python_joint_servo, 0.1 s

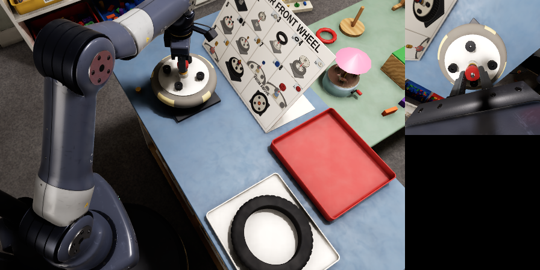R joints -33 43 61 0 76 -114, 518 297 139, -1 0 -100, -54 -84 0, 31. Torso joints 412. Base. Camera 249 -266 843, 24 41 -88, 86 -51 0
arm.servo_j([-0.573, 0.750, 1.067, 0.005, 1.327, -1.998])
arm.gripper.move(0.031)
torso.move(0.412)
base.move(0.000, 0.000, 0.000)

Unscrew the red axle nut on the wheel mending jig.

arm.servo_j([-0.575, 0.753, 1.063, 0.002, 1.332, -2.521])
arm.gripper.move(0.000)
